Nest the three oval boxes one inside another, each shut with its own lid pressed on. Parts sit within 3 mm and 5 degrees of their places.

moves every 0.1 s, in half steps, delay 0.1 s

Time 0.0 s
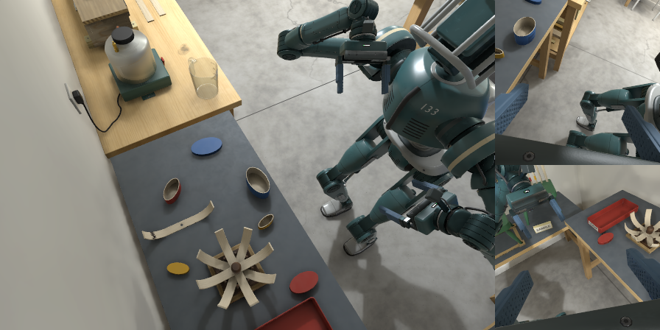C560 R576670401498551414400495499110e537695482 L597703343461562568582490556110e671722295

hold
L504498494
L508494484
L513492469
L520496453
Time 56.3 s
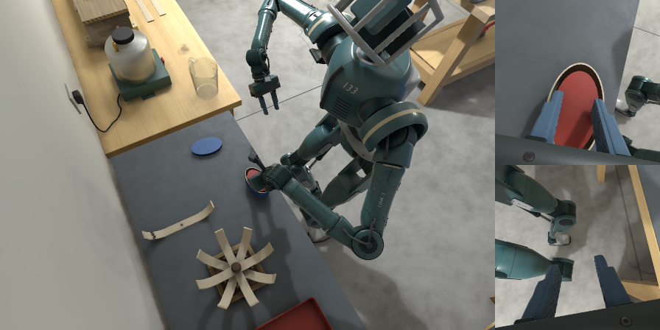C560 R524761462529583452414500449040e530702560 L505763391471584546585500553030e579731320

L504516498
L504518498
L506522498
L506522498
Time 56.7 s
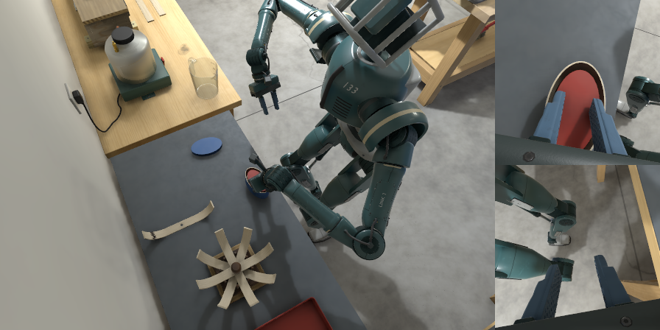C560 R524761463529583451414500449040e530702560 L505764391470583547585501553030e581732320

hold
hold
L502508499
L498494501
L496474502
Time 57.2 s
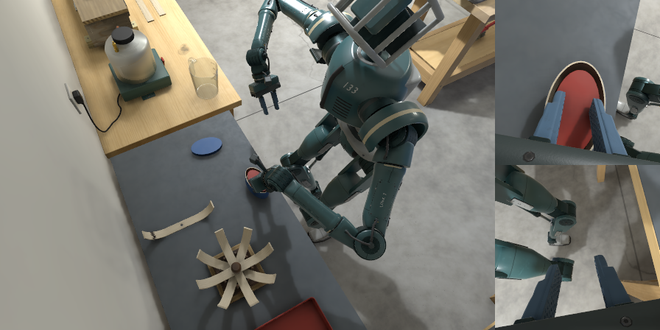C560 R524761463529583452414500449040e530702560 L505764391470583547585500553030e580732320

L495458504498498501540
L492464507498494501540
L487480512500490500540
L480490519500482500540e476500510
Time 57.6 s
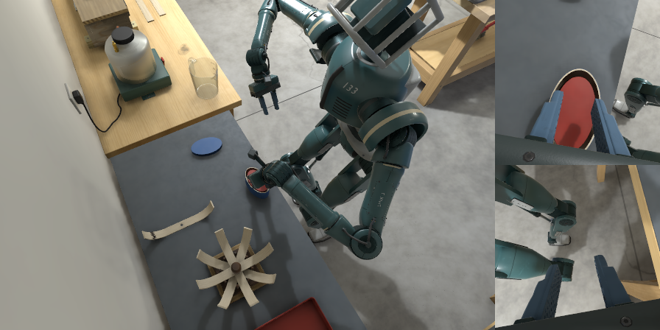C560 R524761462529583452414500449040e530702560 L503757392469584545582500557048e576730321

L470492527501472502540
L461494537501466502533
L456498542501466502500
L461500537501470502500
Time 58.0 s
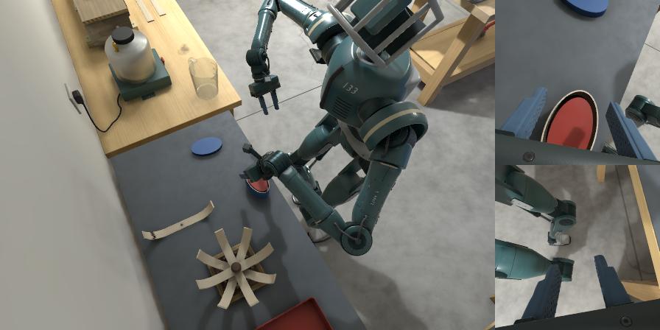C560 R524761462529583452414500449040e530702560 L497756398460583538570501571079e568732327

L467502531500472500500
L468500528500470500500
L467502531501466502500
L464504534499464503500
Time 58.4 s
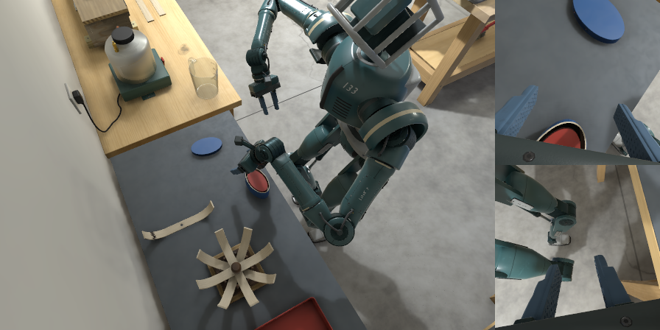C560 R524761462529583452414500449040e530702560 L490756405453583529553501585090e560735335

L461506537499464503500
L459506538501464502500
L461506536501462502500
L466506533501462502500
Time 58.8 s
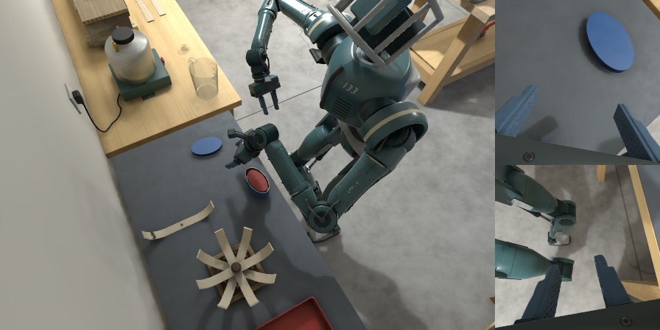C560 R524761462529583452414500449040e530702560 L481757413445583514526501597090e550738347

L469506530501464502500
L473508528501468502500e467490546
L472508527501472502500e464476539
L466510533501472502500e457466543
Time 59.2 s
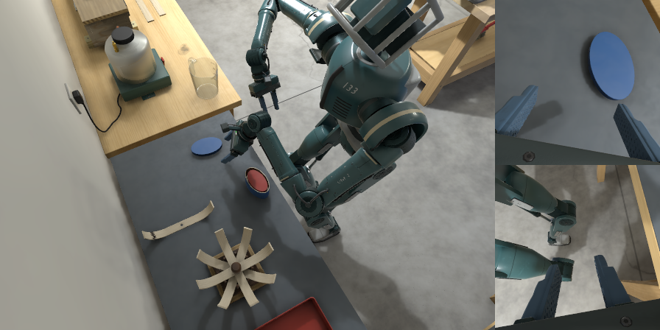C560 R524761462529583452414500449040e530702560 L475759419443582502504500600090e543736357

L460514540500468500500e455460553
L460516540500468500500e456458561
L465514536501470502500e466466559
L476510525501476502500e477476548
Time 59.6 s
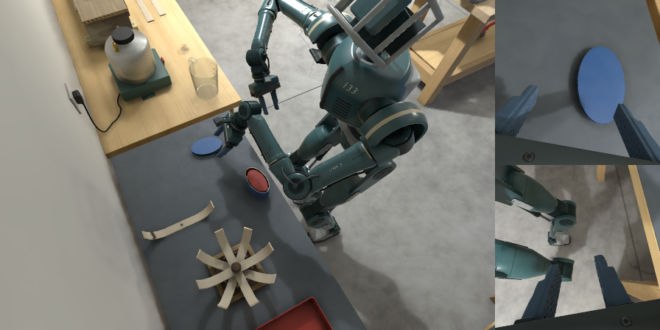C560 R524761462529583452414500449040e530702560 L468762427444582489482501598090e535728370

L485506517501484502500e487484531
L494504507e493490514
L499502503500498500500
hold
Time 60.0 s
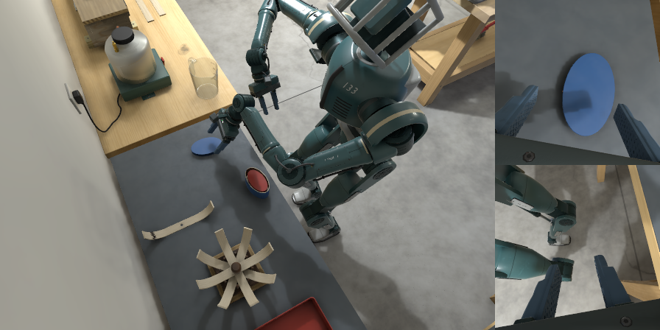C560 R524761462529583452414500449040e530702560 L465763430444581484472500596090e533726374

L500500500
L498502501
L486506503e494490507
L473512507e488476513
L461518510e486470523
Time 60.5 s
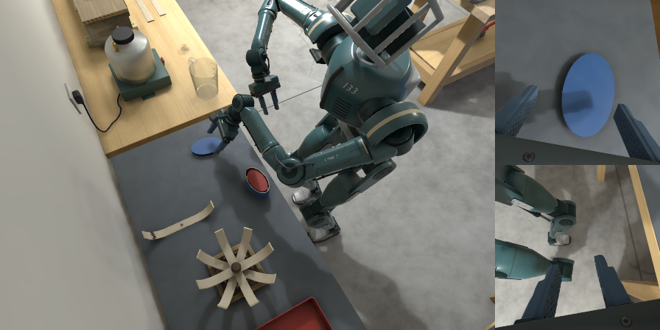C560 R524761462529583452414500449040e530702560 L463764430445582484472500596090e532724375

L461526510e487476527
L473532509e494490522
L488532503e501506513
L498526501e502508506
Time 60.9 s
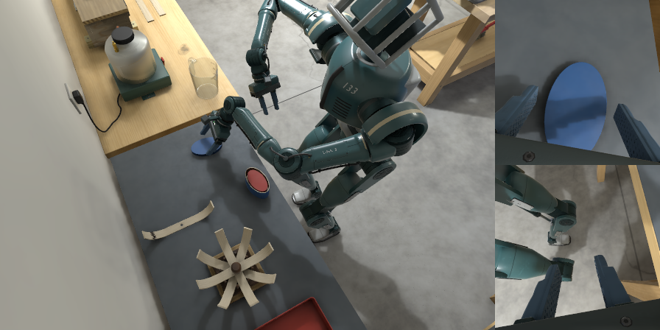C560 R524761462529583452414500449040e530702560 L456770432445582484472500596090e530721380

L500520500e501502502
Le498496501
hold
hold
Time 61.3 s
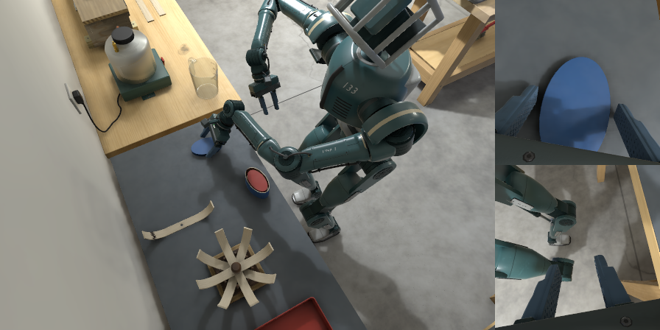C560 R524761462529583452414500449040e530702560 L456773432444582484472500596090e530721380

L500500500500500500482
hold
hold
hold
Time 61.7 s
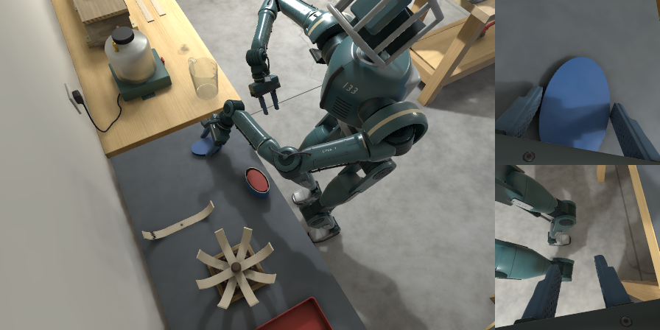C560 R524761462529583452414500449040e530702560 L456773432444582484472500596075e530721380

hold
hold
L500500500500500500495
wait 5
L501486497
L502474495
L505470491
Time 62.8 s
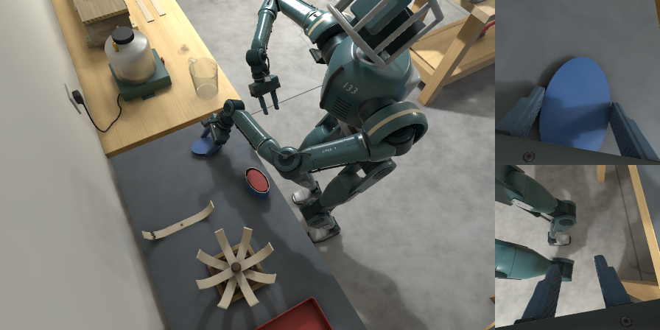C560 R524761462529583452414500449040e530702560 L456770432444581484472500596075e530720379

L508478488500504500500
L509484485500510500500
L510488481500518500500
L517486474500524500500
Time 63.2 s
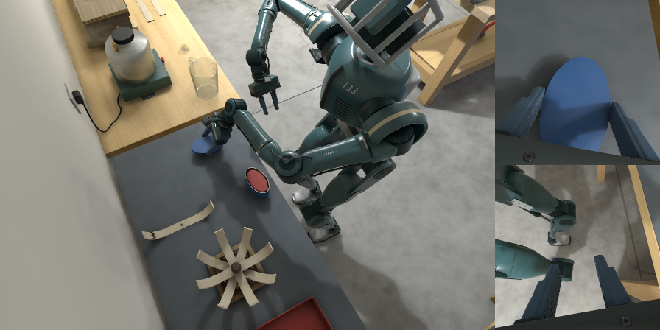C560 R524761462529583452414500449040e530702560 L458766429443581488479500598075e530719372

L525482460500530500500
L532480450500534500500
L533480448499536498500
L533480450501536497500
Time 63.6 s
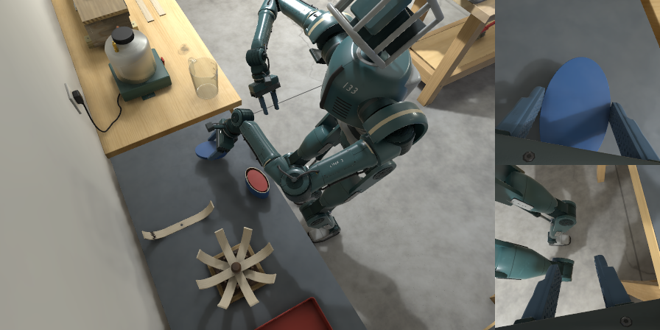C560 R524761462529583452414500449040e530702560 L464762419442581501502500600075e535717354

L533478448501536497500
L535480447500536500500
L535480449500536500500
L534484451500536500500
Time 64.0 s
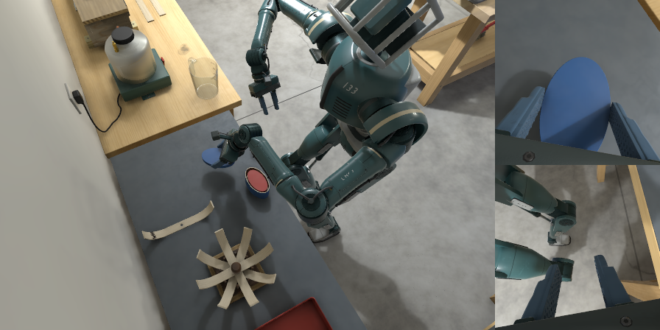C560 R524761462529583452414500449040e530702560 L471758409444581516528500596075e545714337

L530486453499536498500
L532490450499536498500
L535490447502536499500
L537494444502536499500
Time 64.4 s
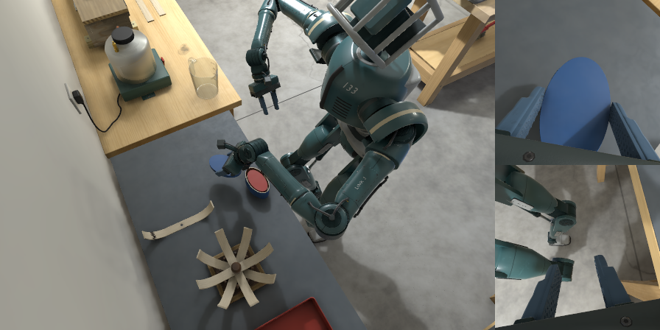C560 R524761462529582451414500449040e530702560 L478755398450581530552500585075e556711325

L537498444500536500500
L538502445500536500500
L538504445499536498500
L535504449499536498500
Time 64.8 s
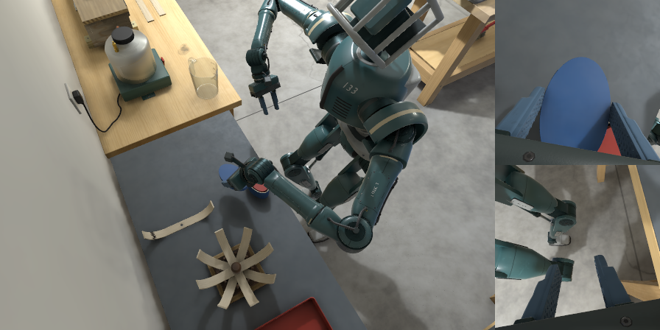C560 R524761462529583452414500449040e530702560 L486755386460581542572500569075e568709317

L530504453500532500500
L523502467500524500500
L517502478500516500500
L509500490
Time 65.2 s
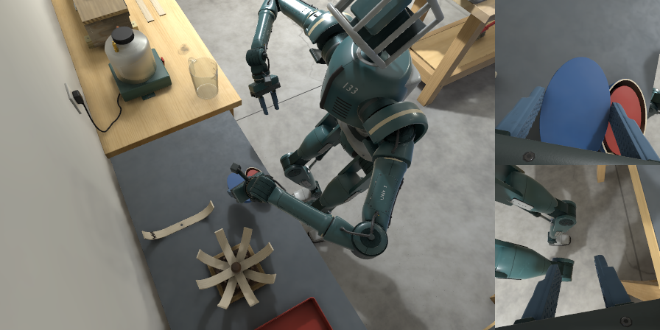C560 R524761462529583452414500449040e530702560 L491756379468581549583500555075e574709314

hold
hold
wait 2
L508500510498502501500
L521502520
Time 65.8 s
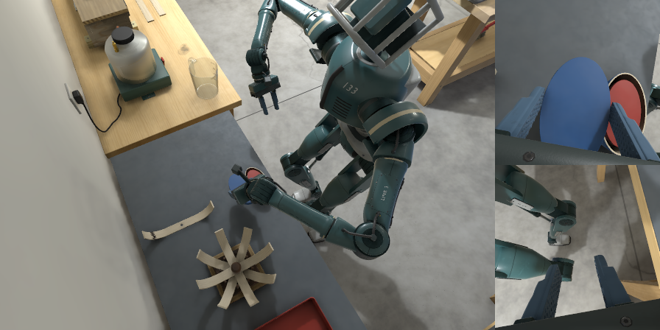C560 R524761462529583452414500449040e530702560 L492756378468581549584500555075e574709314

L538504534e512492493
L551506546
L551506546
L542508539502502499500
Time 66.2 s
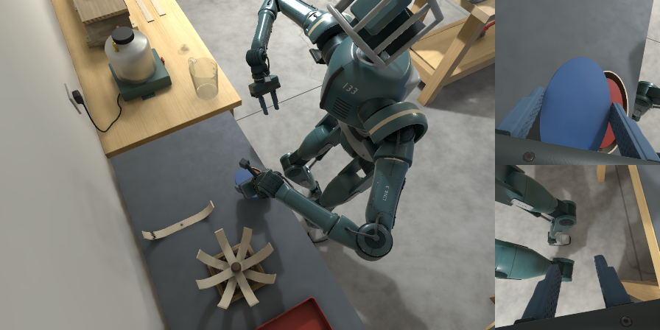C560 R524761462529583452414500449040e530702560 L500757386468582548584501554075e577708313

L525514524
L513520512
L506524504
L503526501500500500490
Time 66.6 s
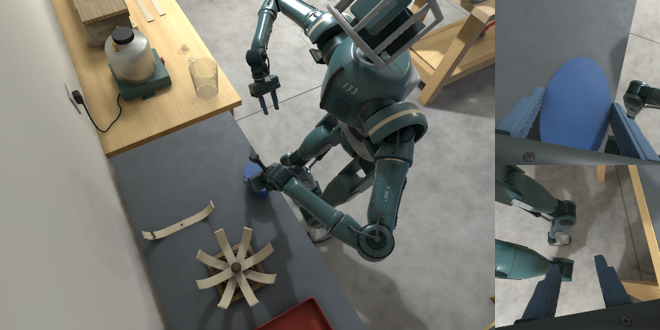C560 R524761462529583452414500449040e530702560 L505760391469581549585500553075e577710313

L500524500
L500520500
L502516499
L504514498
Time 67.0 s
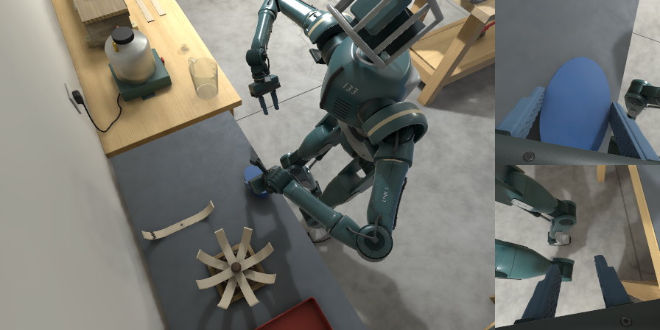C560 R524761462529583452414500449040e530702560 L505764391468581549585501553075e578711313

L504518498
L504518500
hold
hold
L502510499
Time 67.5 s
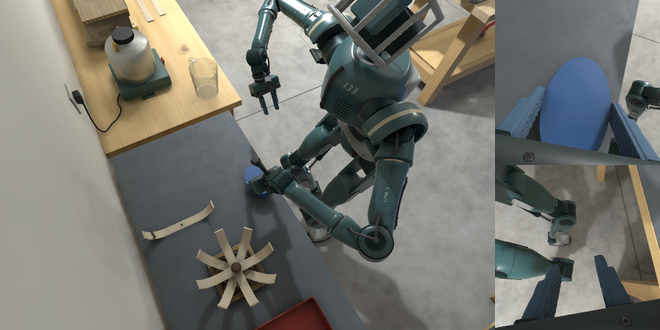C560 R524761463529583452414500449040e530702560 L505764391468581550585501553075e578711313

L500502500498500496515
hold
L498500501
hold
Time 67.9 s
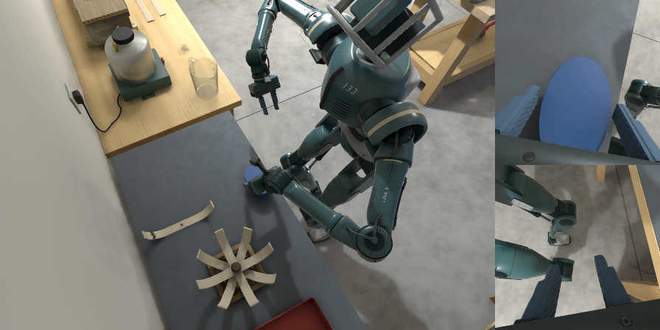C560 R524761462529583452414500449040e530702560 L505764391469581549585500553090e577712313

L500496500
L500486500
L501470497
L503454492
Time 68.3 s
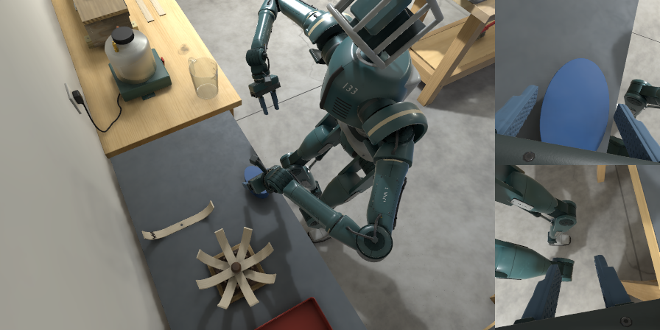C560 R524761462529583452414500449040e530702560 L505761391469581549585500553090e577710313

L509442485500500500520
L519432468
L529430454
L533430448
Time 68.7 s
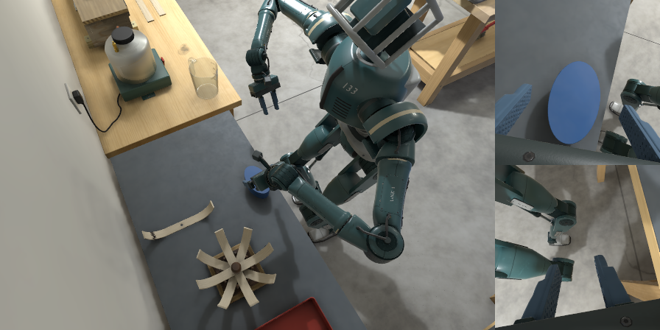C560 R524761462529583452414500449040e530702560 L510746383469581549585500553110e584705310

L532434450
L526450463
L516468476
L506486489
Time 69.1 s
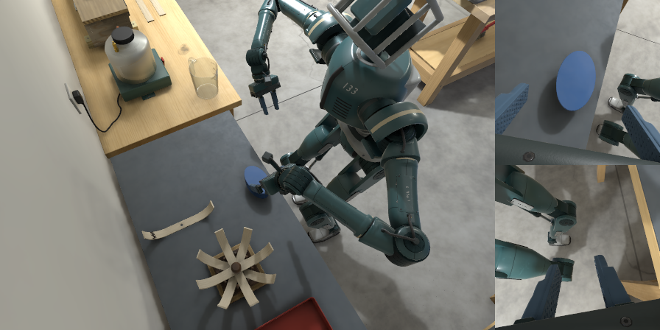C560 R524761462529583452414500449040e530702560 L514737377469581549585500553110e594700308

hold
hold
hold
hold
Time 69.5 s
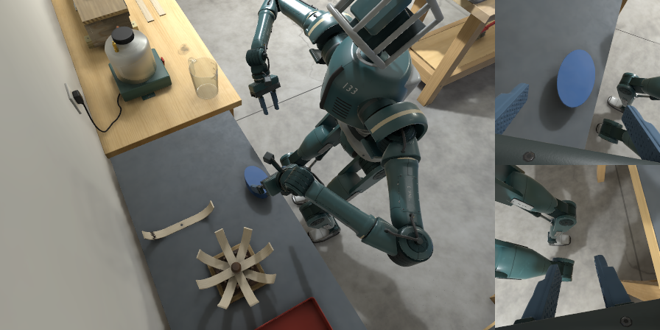C560 R524761462529583452414500449040e530702560 L514737376469581549585500553110e594700308

hold
hold
hold
hold
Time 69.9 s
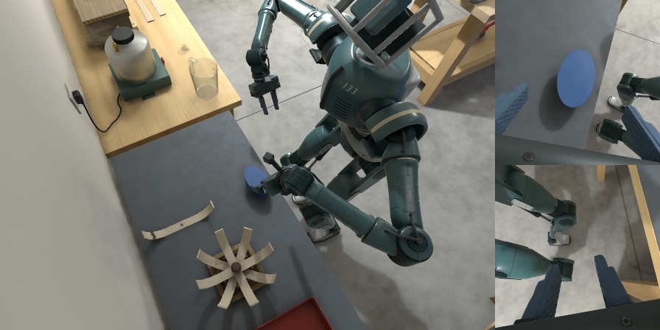C560 R524761462529583452414500449040e530702560 L514737376469581549585500553110e594700308

done
